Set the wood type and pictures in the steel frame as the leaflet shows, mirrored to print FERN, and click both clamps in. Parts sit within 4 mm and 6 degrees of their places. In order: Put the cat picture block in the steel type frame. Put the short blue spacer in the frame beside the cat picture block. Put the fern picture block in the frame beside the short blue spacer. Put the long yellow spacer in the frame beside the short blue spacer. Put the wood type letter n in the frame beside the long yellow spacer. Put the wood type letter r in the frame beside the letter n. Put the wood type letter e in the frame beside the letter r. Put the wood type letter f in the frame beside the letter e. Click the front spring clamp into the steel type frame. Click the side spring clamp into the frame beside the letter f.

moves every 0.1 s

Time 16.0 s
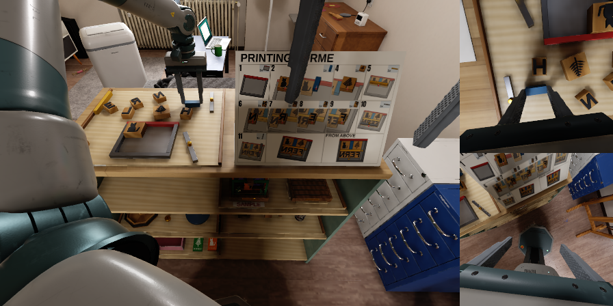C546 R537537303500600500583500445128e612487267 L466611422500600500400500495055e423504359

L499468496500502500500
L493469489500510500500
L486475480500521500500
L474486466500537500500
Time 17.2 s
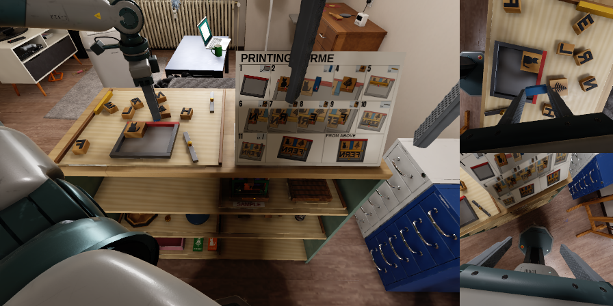C546 R537537303500600500583500445128e613487267 L441600389501600501472499596055e378516333

L479503472499530501500e480508479
L487505482499518501500e487513490
L494506492e494513499
L497507496
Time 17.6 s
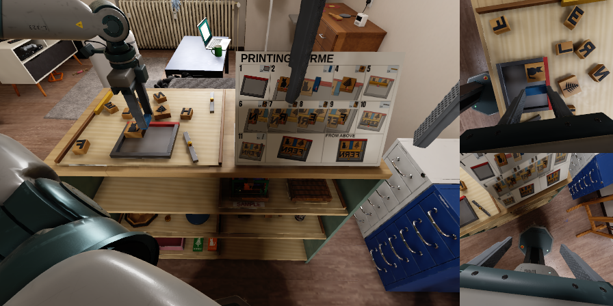C546 R537537303500600500583500445128e613487268 L436602382501600500500500600055e372519328

L499505498
L500503498
hold
hold
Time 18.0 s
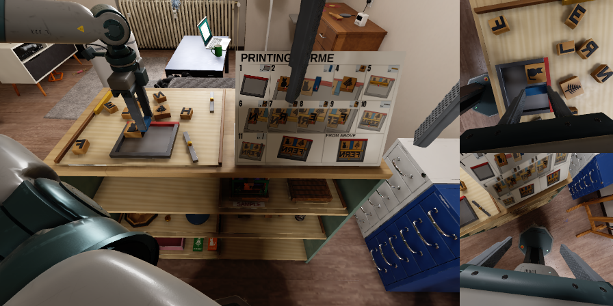C546 R537537303500600500583500445128e612487267 L436604382500600500500500600055e372520328

hold
L500504500500500499500
L500509500
L500514500501500498500
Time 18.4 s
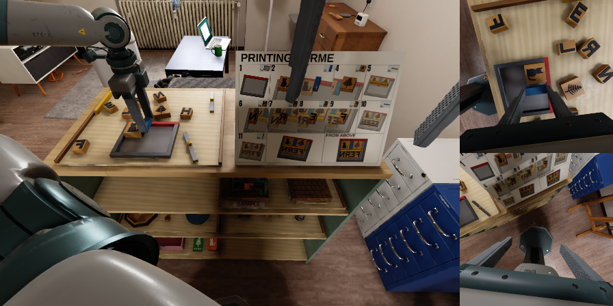C546 R537537303500600500583500445128e612487267 L436606382501600500500500600055e372521328

L499516499
L500514499
L500511499
L499506501
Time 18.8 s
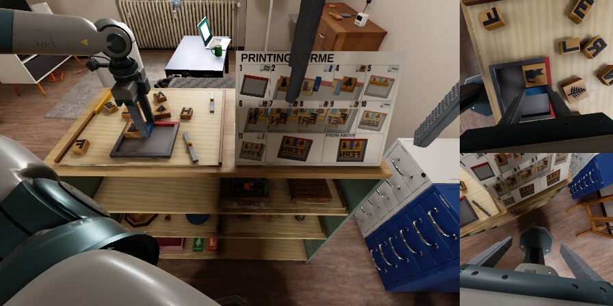C546 R537537303500600500583500445128e612487267 L436611382502600500500500600055e371523328

L497503502
L497500501
L498499500500500500510
L499499499500501500507
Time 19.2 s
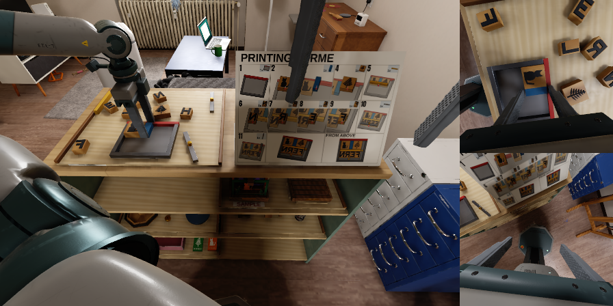C546 R537537303500600500583500445128e612487267 L435611383502600500500500600065e371524328

hold
hold
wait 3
L500495499
L500489499
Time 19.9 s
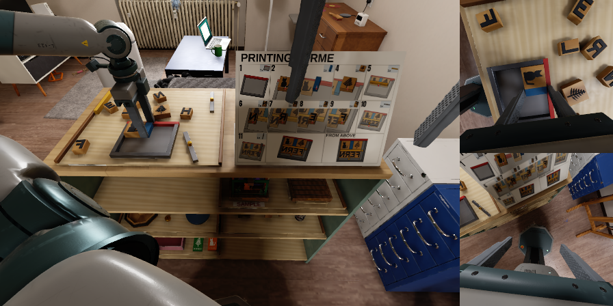C546 R537537303500600500583500445128e612487267 L435611383502600500500500600062e371524328

L500478500500499500500
L501470503500498500500
L504470513500494501500
L506477525500491501506
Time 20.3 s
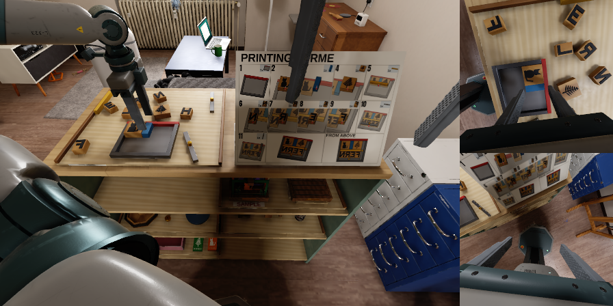C546 R537537303500600500583500445128e613487268 L435603385502600500498500600062e372521328

L508488534500488501500
L509494539500486501500e528482526
L509498540500485501500e537467526
L510498540501486501500e540466525
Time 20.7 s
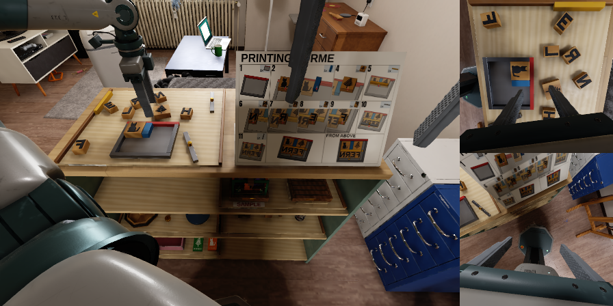C546 R537537303500600500583500445128e613487267 L438601397501600499483501599068e380517336

L510500537501487501500
L508502527502491500500
L504504516501494500500
L501505506
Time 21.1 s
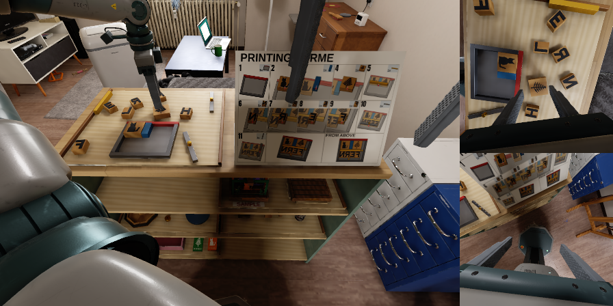C546 R537537303500600500583500445128e612487267 L440601407500600499471501596068e389511343

L500505501
hold
L501502499
hold
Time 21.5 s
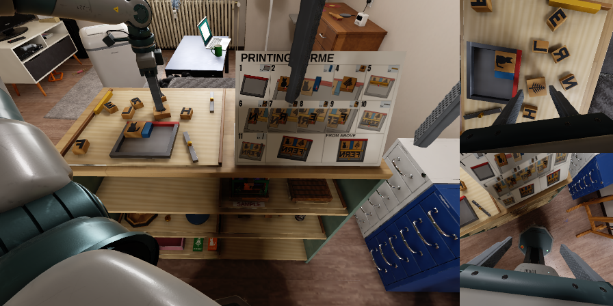C546 R537537303500600500583500445128e612487267 L440603408500600500470500595068e390511344

hold
hold
hold
L499503498
L499509499
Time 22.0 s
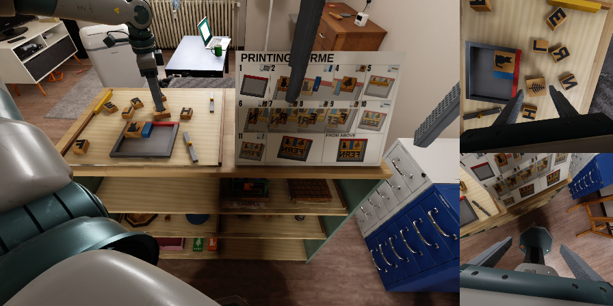C546 R537537303500600500583500445128e612487267 L440604408500600500470500595068e390511344

L499515499
L500518500
L500516499
L500513499
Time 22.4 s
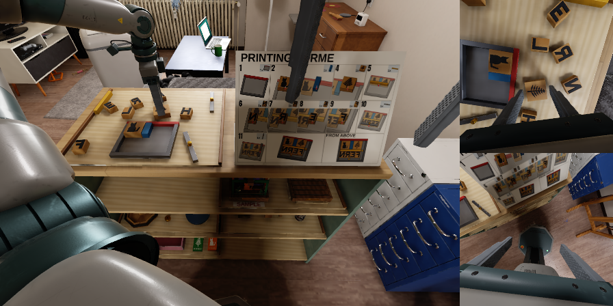C546 R537537303500600500583500445128e612487267 L440610408500600500470500595068e390513345

L501508498
L500505498
hold
hold
